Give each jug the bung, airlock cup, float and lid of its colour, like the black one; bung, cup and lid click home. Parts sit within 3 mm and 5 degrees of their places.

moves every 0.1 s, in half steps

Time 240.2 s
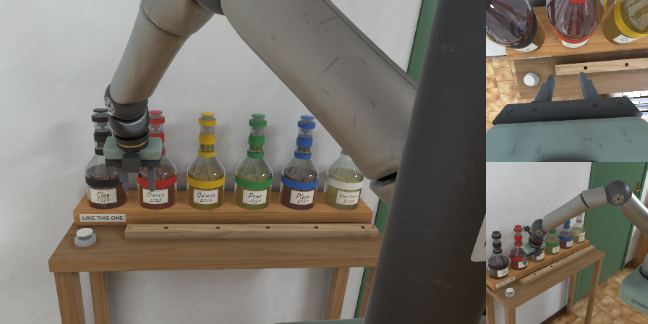C521 R443592435497594534599500511046e494488357

R406546482
R408548483
R412556482
R419562485
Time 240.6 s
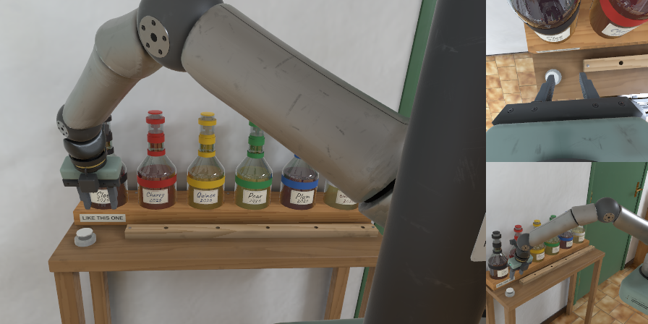C521 R422603431497594534599499511046e482505357

R445554490
R474540495
R491520498
hold
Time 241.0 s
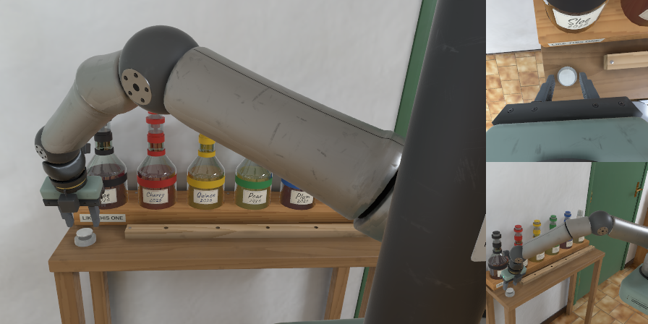C521 R414613429497594534599500511046e477515357

hold
hold
R500500500
hold
R500508500
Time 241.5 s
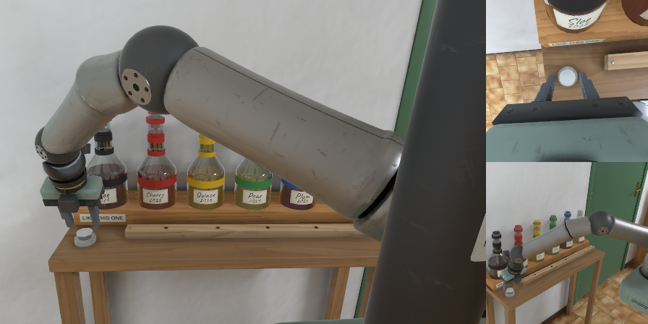C521 R414613429496594534599500511046e477515357

R500524500
R500532500
R500530500
R500520500
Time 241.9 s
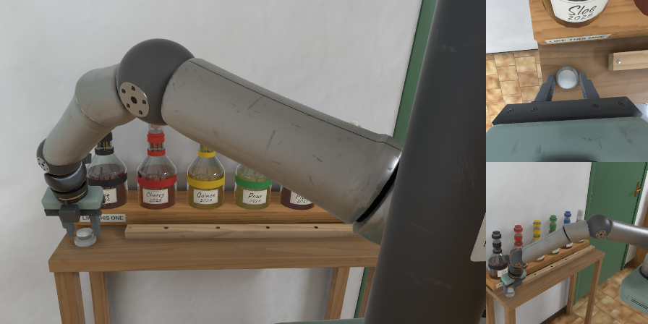C521 R414619429497594534599500511046e476519358

R500512500
hold
hold
R500500500500500500482
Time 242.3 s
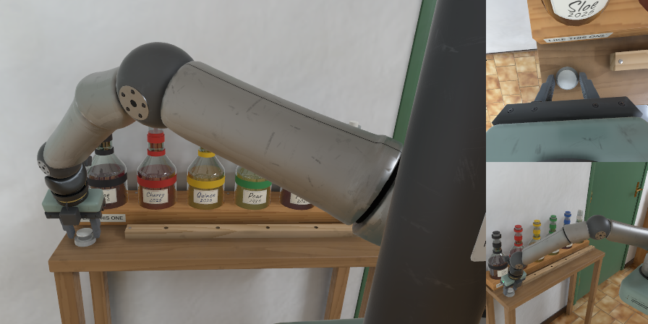C521 R414620429496594534599500511046e476520358

hold
hold
hold
hold
R500500500500500500493
R500500500500500500504
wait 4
R500476500
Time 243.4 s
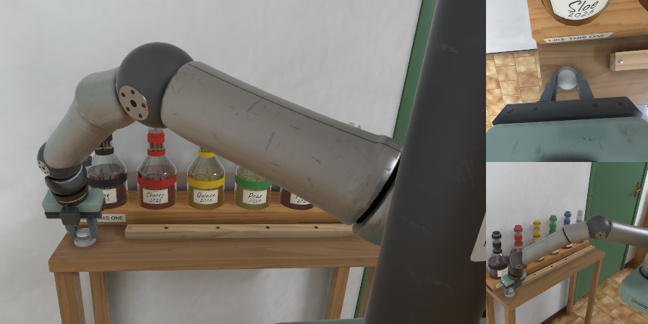C521 R415620429497594534599500511034e476520358

R504450501
R528430503
R552420507
R573422511
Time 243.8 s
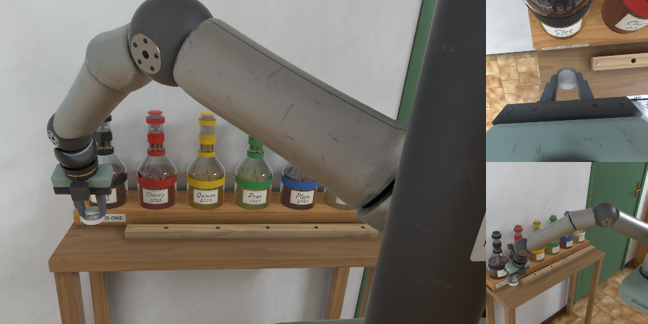C521 R422603430496594534599500511034e481506356

R584432512
R591440515
R593442514
R596446517
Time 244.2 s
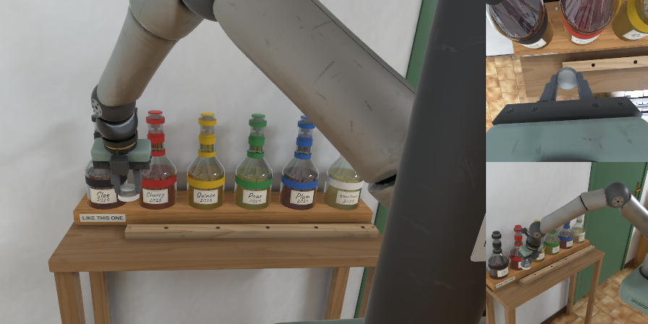C521 R443590433496594534599500511034e493488355

R596450517
R598452519
R598452519
R598454519
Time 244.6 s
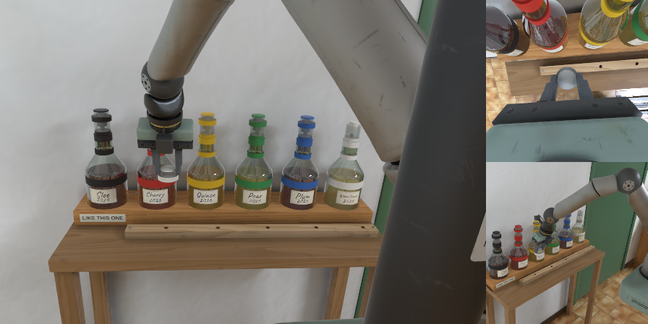C521 R465579438496594534599500511034e507475355

R597456521
R598458523
R599460523
R599460523
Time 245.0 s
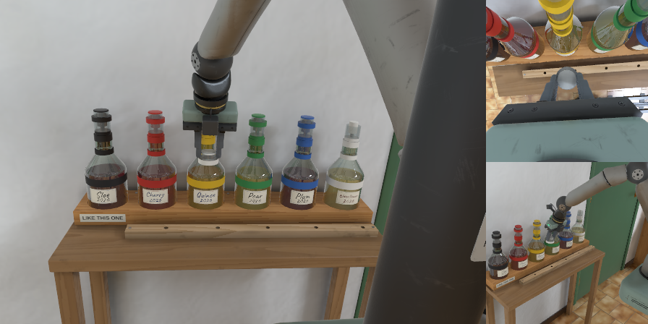C521 R487570443496594534599500511034e522466355

R600460525
R600462527
R600464527
R600466527
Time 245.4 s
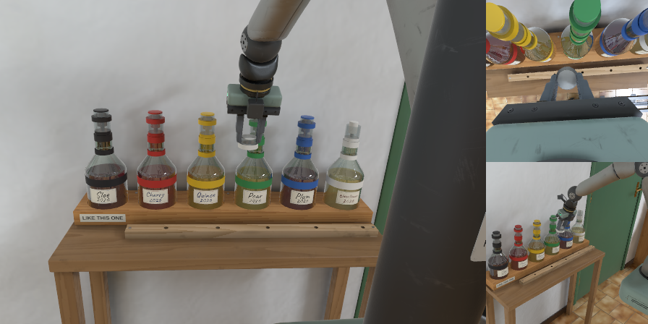C521 R509562448496594534599500511034e535461354

R601466528
R602468530
R602470532
R600470533e527498507
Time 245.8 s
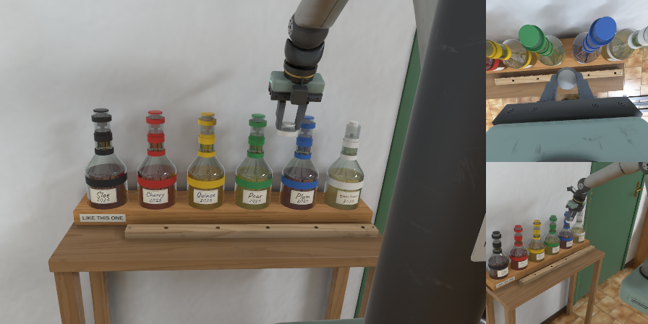C521 R532554455496594534599500511034e544459355

R601472535
R599474537
R600476539
R598480542
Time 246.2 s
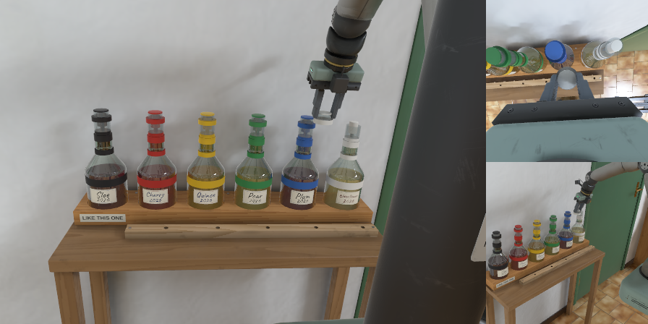C521 R554549464496594534599500511034e550460359

R598484548
R596490555
R586498557
R559508550
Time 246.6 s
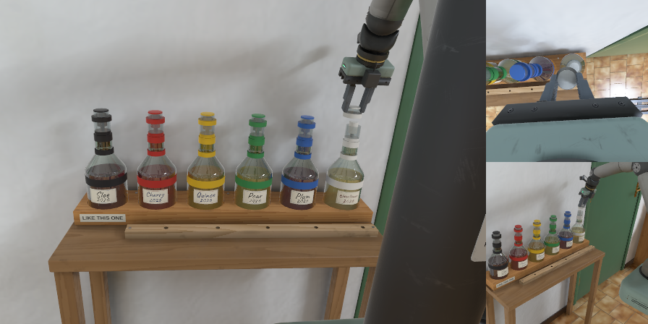C521 R574547476496594533599500511034e556465370

R529512538
R510508520
hold
hold
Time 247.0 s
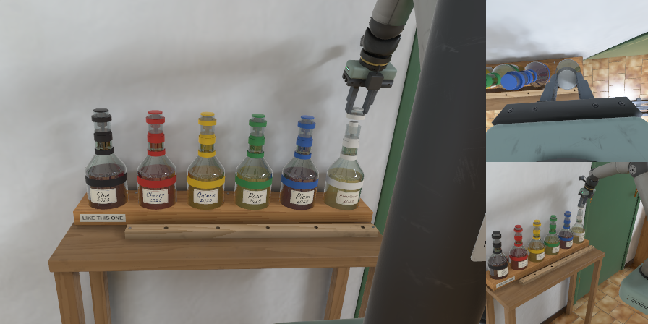C521 R576549479496594534599500511034e558469375

hold
R498514501
R498524501
R500522500
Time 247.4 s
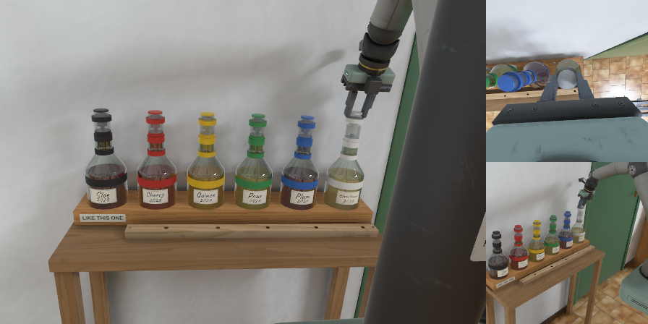C521 R576552480496594534599500511034e558469376

R500516500
R500510500
R500510500
R500516500
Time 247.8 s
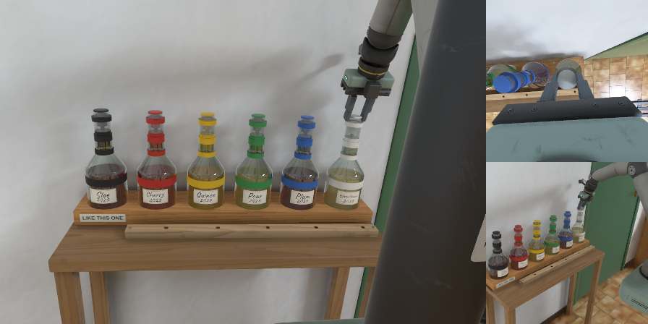C521 R576554480497594534599500511034e558470376

R500526500
R499536498
R499532498
R500532500
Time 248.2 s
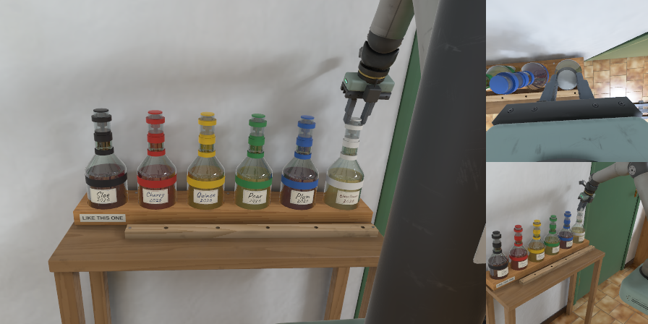C521 R576556479496593536599500511034e558470376

R500530500
R498514501
R498500501
R500496500
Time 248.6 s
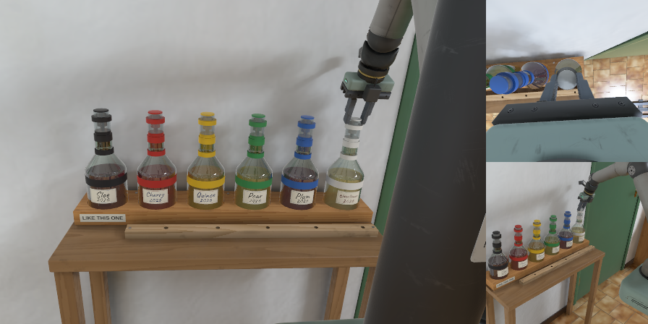C521 R576556479496594534599500511034e558470376

hold
hold
R500500500
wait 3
R500500500500500500513
hold
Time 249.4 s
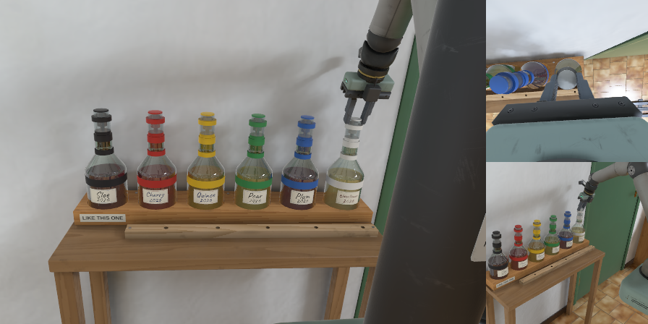C521 R576556479496594534599500511043e558470377

hold
hold
R500496492500500500540
R501482475500500500540
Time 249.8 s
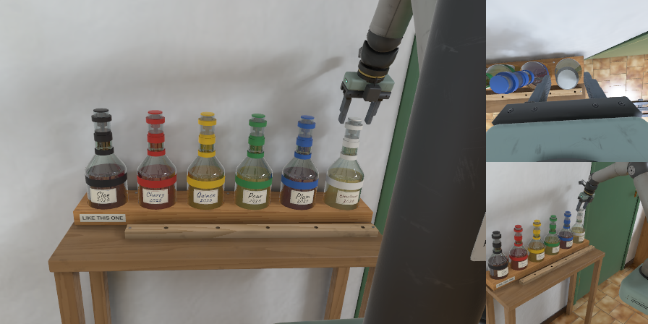C521 R576555479496594534599500511077e558469376

R504468453500500500513
R508462429
R510462414
R510466408
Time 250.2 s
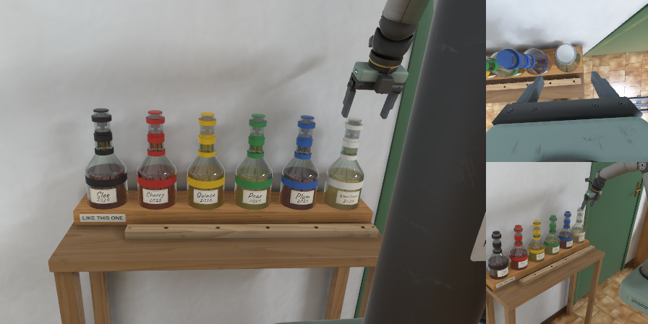C521 R577548464496594535599500511090e559461362

R508476415
R505486436
R504494462
R502500483
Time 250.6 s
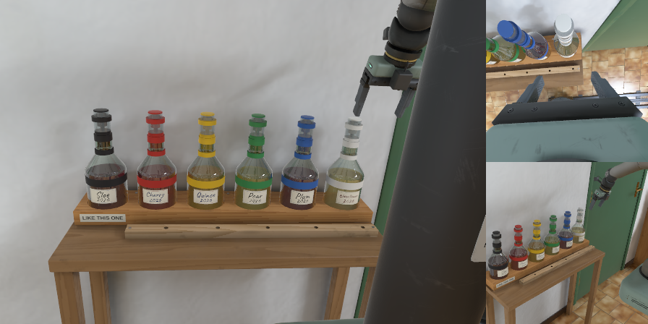C521 R579544450496594534599500511090e560456348

hold
hold
hold
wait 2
R501500502
